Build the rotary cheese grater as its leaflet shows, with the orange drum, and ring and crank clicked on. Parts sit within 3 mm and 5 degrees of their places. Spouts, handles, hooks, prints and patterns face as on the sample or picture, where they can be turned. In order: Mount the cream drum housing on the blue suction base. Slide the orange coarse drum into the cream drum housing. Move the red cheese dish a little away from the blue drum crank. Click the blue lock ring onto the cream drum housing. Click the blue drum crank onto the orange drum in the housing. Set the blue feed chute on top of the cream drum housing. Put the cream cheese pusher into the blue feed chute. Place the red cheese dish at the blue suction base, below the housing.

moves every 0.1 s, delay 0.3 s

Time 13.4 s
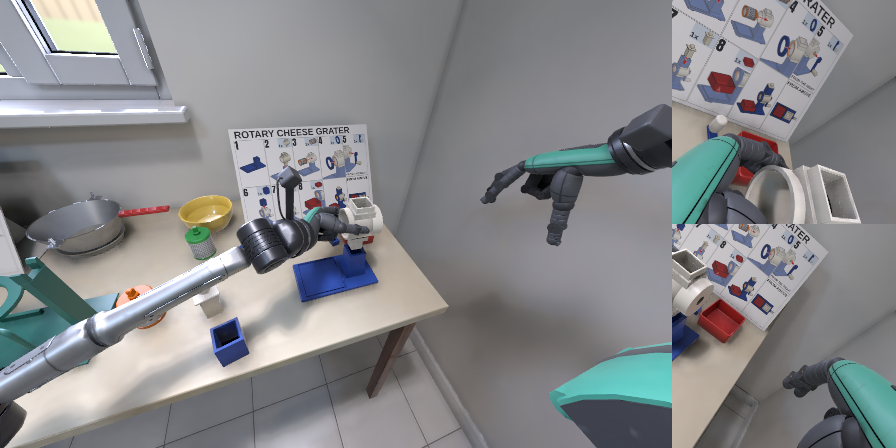C538 R584549328500600500466500594096t515488623i523606624m506606625r490540566l478539560e622499226 L519571348594525525531472409059t514489625i523414626m505415625r490458556l478458551e418567259

L500501500501500499500
L501503500501500498500
L500505499
L500506499501500499500
L500508500501500499500
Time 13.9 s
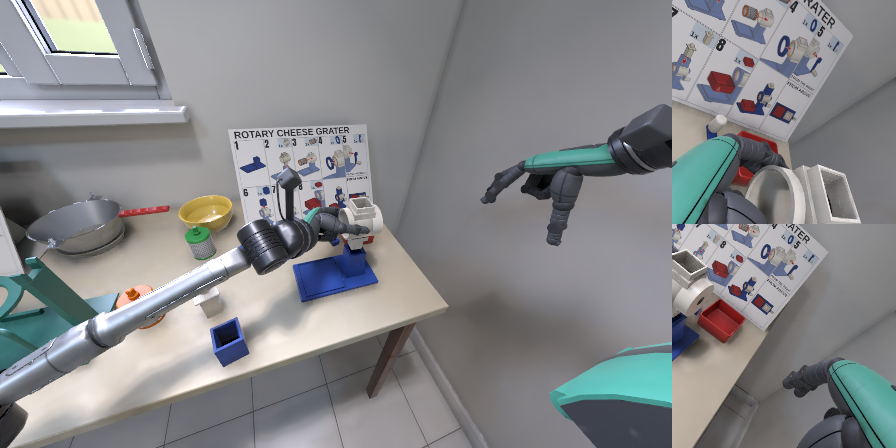C538 R584549328500600500466500594096t515488623i523606624m506606625r490540566l478539560e622499226 L519571348594524525531473409059t514489625i523414626m505415625r490458556l478458551e418568259

L500508500502500499500
L501506499502500500500
L500505499
L500504500501500501500
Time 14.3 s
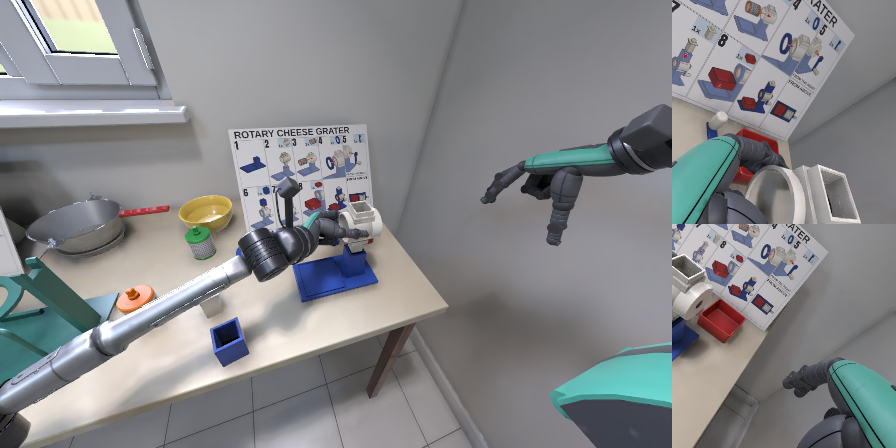C538 R584549328500600499466500594096t515488623i523606624m506606625r490540566l478539560e622499227 L519574348594522525531473409059t514489625i523414626m505415625r490458556l478458551e419571258

hold
hold
L500504500500500500500
L500505500501500500500
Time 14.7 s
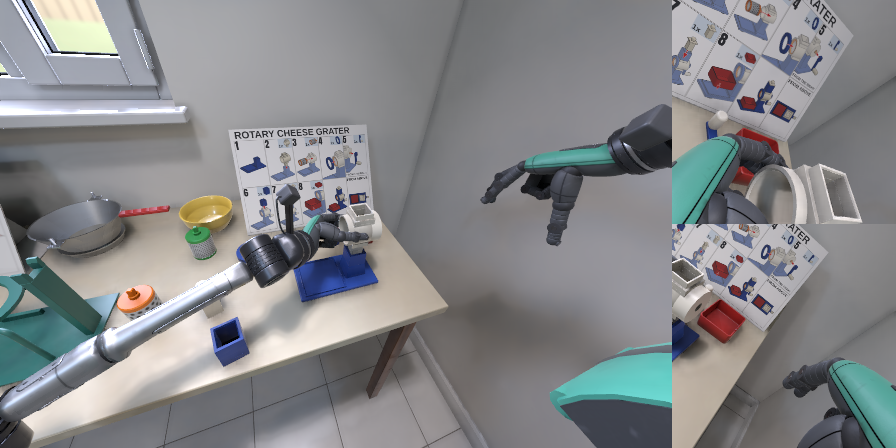C538 R584549328500600500466500594096t515488623i523606624m506606625r490540566l478539560e622500227 L520575348594522526531476408059t516489625i524414626m505416625r490458556l478458551e419572257

L500507500501500501500
L500509500501500501500
L500512501
L500514501500499501500
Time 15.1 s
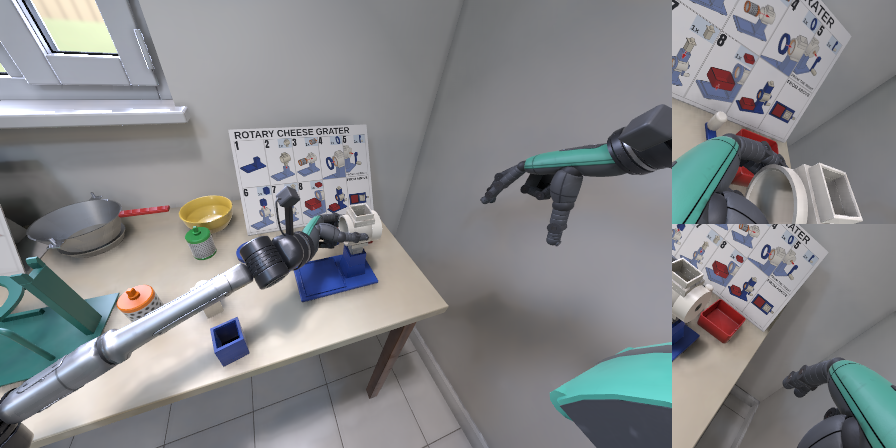C538 R584549328500600500466500594096t515488623i523606624m506606625r490540566l478539560e622499227 L520576348594521526531477408059t517489625i524414626m505416625r490458556l478458551e419573257

L501516501t499447481m501525493r500499500
L501517500
L500517500
L500517501t497447481
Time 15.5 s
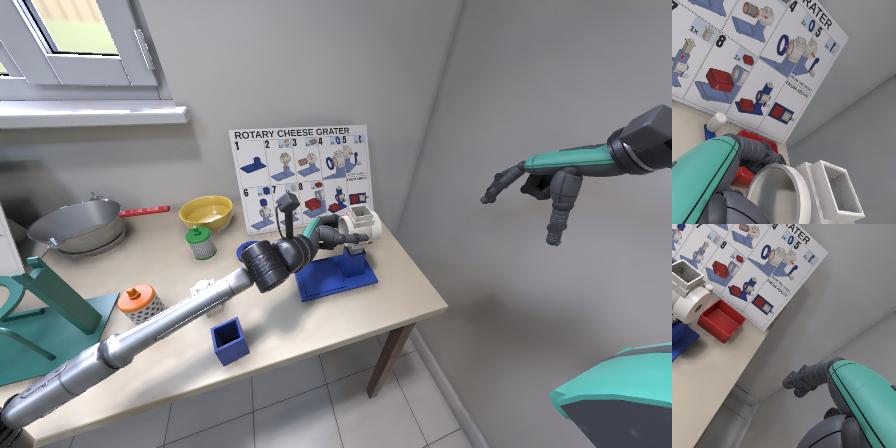C538 R584549328500600500466500594096t515488623i523606624m506606625r490540566l478539560e622500227 L520577348594521526531480407059t520490625i524414626m506417625r490458556l478458551e420574256

L500516501
L500515501
L500513501
L500512501
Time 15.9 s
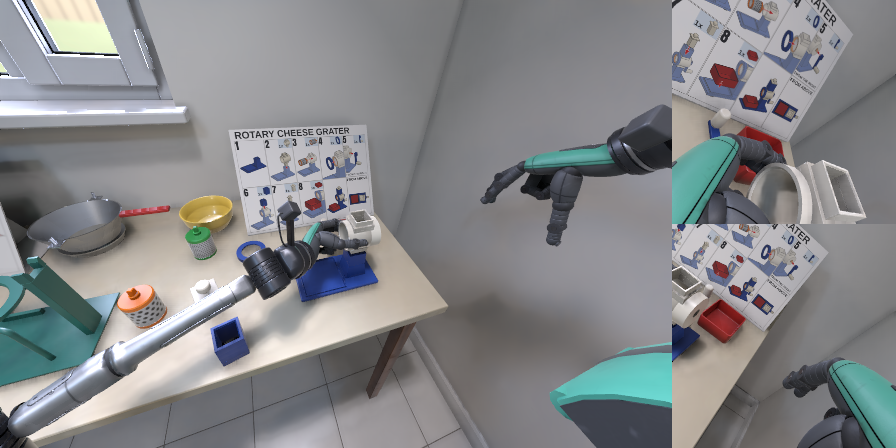C538 R584549328500600500466500594096t515488623i523606624m506606625r490540566l478539560e622500227 L520581348594521527531480407059t520490625i525414626m508417625r490457556l478458551e421576255

Lt496447481
hold
hold
L500508501497500501500
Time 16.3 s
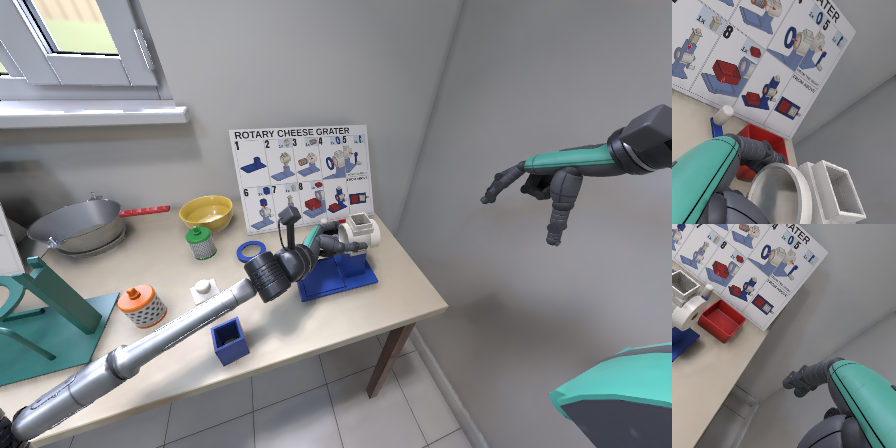C538 R584549328500600500466500594096t515488623i523606624m506606625r490540566l478539560e622500227 L520582348594521527531480407059t519490625i525414625m508417625r490457556l478458551e421577254

L500506501496500501500
L500504501496500500500
L500502501496500500500t498459489i497521497m499519496
Lt499485499i499507500m500507499
Lt502500500i500499500m501500500
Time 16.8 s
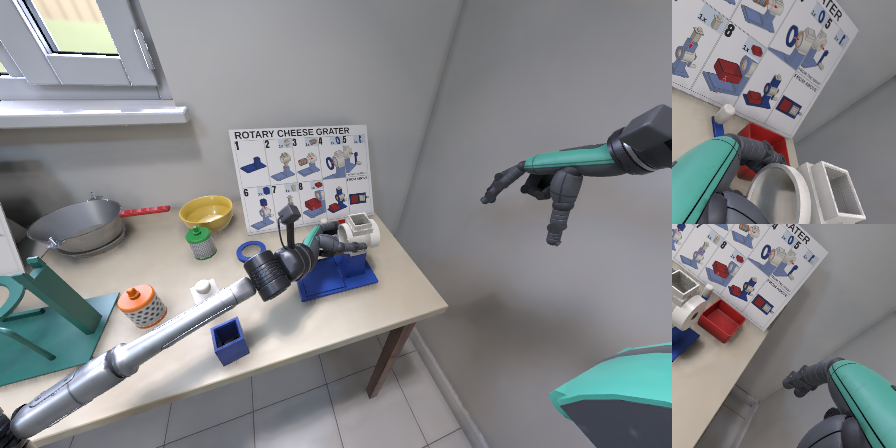C538 R584549328500600500466500594096t515488623i523606624m506606625r490540566l478539560e622500227 L520582348594521526531478408059t517490625i525415625m508417625r490457556l478458551e421576255

Lt502501500i500498500m500499500
Lt501501500i500498500m500498500
Lt500501500i500497500m500498500
Lt500504499i500495500m500495500r500501501l500501501
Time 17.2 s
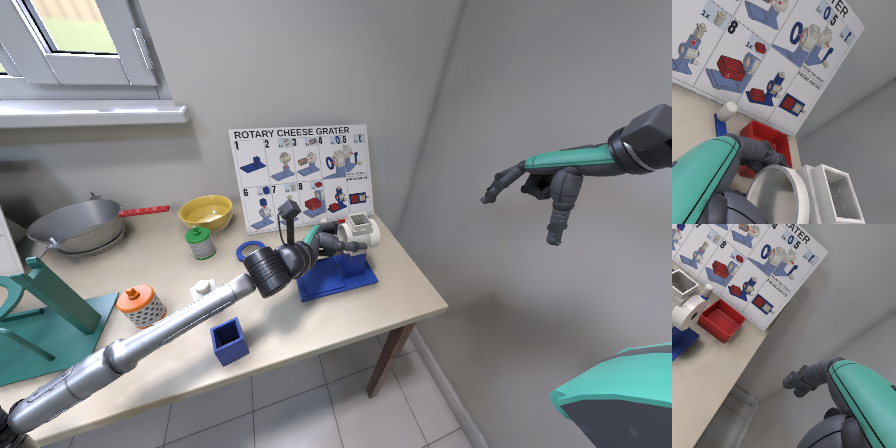C538 R584549328500600500466500594096t515488623i523606624m506606625r490540566l478539560e622499227 L519582348594522526531475408062t516492625i525414625m508416625r490457556l478458551e421575255

Lt499510499i499490500m499490500r500501502
Lt498510500i499489500m499488500r500502506l500501504
Lt498505500i499494500m499493500r500501504l501503505
Rt500503501i500494501m500497500 Lt499500500i499500500m499499500r500501507l501502506
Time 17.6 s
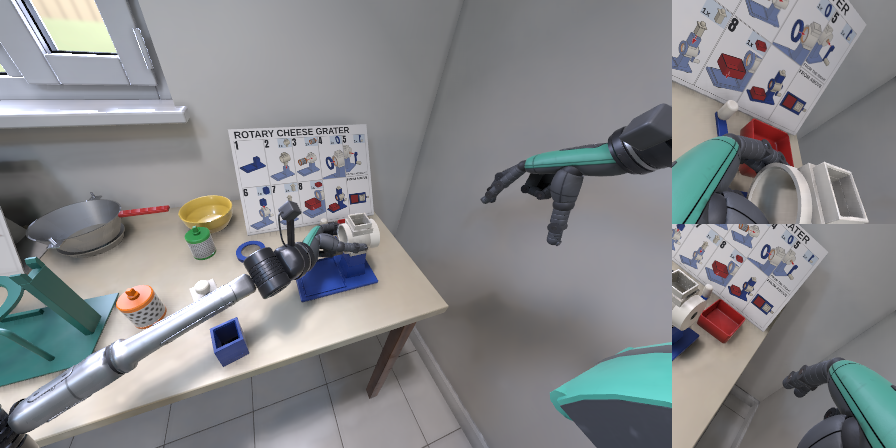C538 R584549328500600500466500594096t515488623i523606624m506606625r490540566l478539560e622499227 L520583348594522526531475408068t517495624i525410625m508413625r490457556l478458551e420575255

R499499500500499500500t500508501i500492501m500492500 L498499499i499503500m499502500
R498498500500497501500t500512501i501493501m500488500e506511503 L495498498t499499500i500504500r500501503l500499503
R496496500500494502500t500506500i501495500m500495500e510519505 L491497498r500500502l501500502
R492496500501491502500t500504500i500495500m500495500e509518506 L487497497i500501500r500500501
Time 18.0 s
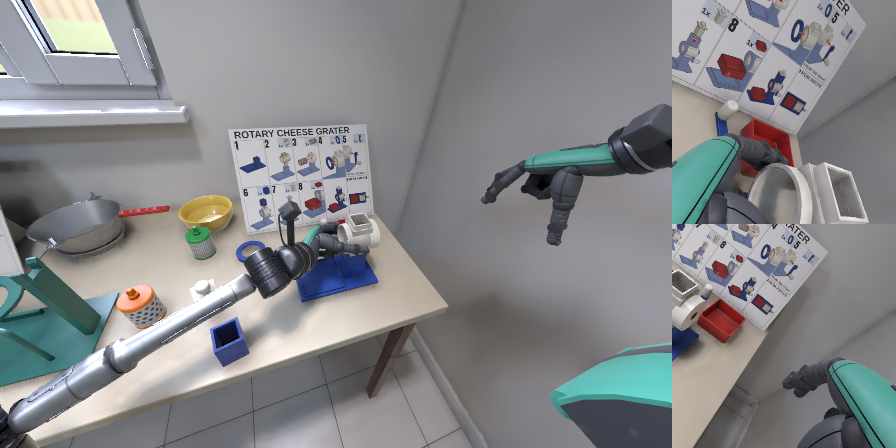C538 R584549328500600500466500594096t515488623i523604625m506606625r490540566l478539560e622499226 L520583348594522526531475408086t516503624i524401626m507403625r490459562l478461556e420575255

R486496499501488503500t500503500i500499500m500498500e508514508 L481494495
R479496499501486503500t500515501i499495501m500492500r500500498l500501498 L476491492
R471498499502484504500t500504500i500499500m500499500r500500499l500501500 L471487490499500501500
R463501498503483504500t500498500 L467484488
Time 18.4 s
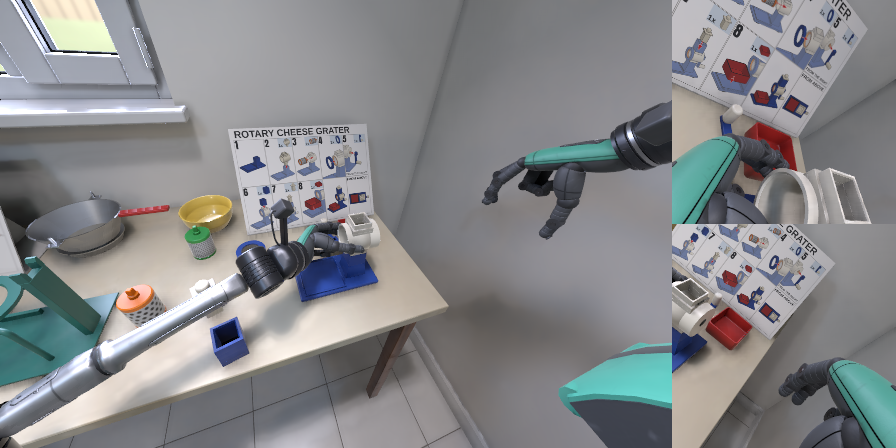C538 R582547328498600500459499591082t515498624i524594626m506596625r490540566l478539560e624505228 L516581347594522526531475408082t515502624i524405626m506405625r490460566l479461560e417574254

R457504498503482504500m500502500r500500501 L464479487498501501500
R452506498503483503500 L463476485498501501500e466469483
R448509497503484503500 L461474483498500502500
R446511496503485503500t500499500 L459474482
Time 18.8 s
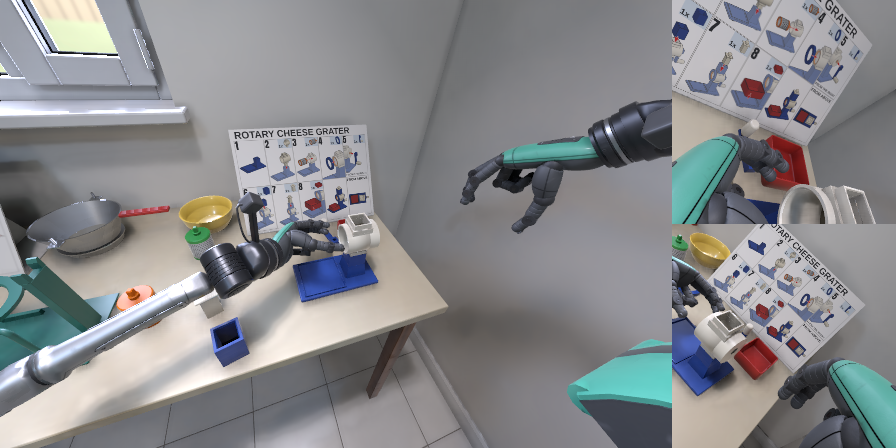C538 R570547328492600502440494579073t515505625i524592626m506592625r490540565l478539559e628511234 L504577343594523526532474409083t515502624i524405626m506405625r490460566l479461560e407569249

R446511496503486503500 L458474480499501501500
R446512496504487503500 L458475479
R445513496504488503500 L457475479
R445513496504489502500 L457477479
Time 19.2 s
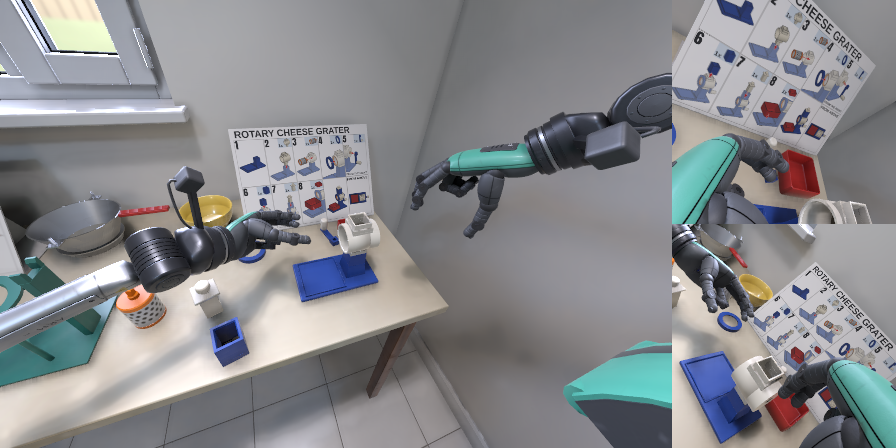C538 R549550326488599503423488562077t515501625i524593626m506593625r490540566l478540560e629515248 L488566336593526526532473409083t515502624i524405626m506405625r490460566l479461560e393556240

R446514495504489502500 L457478478
R446514495504489502500 L456479478
R446514494504489501500 L456480477
R445514494504490501500 L456481476
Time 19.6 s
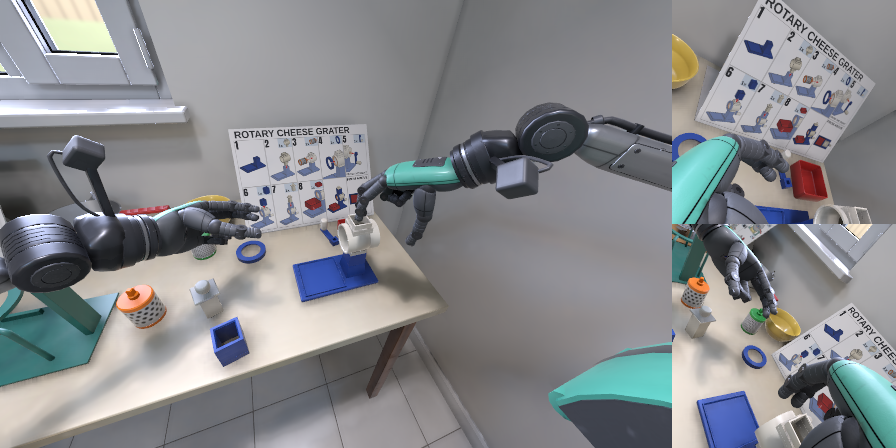C538 R526556325484598506413483547077t515501625i524593626m506593625r490540566l478540560e626526269 L470556327593527525532472409083t515502624i524405626m506405625r490460566l479461560e384545224

R445514494505490501500 L455482476
R446515494505490501500 L455483476
R446515493505490500500 L455484476500501499500
R446515493505489500500 L455485475501501499500
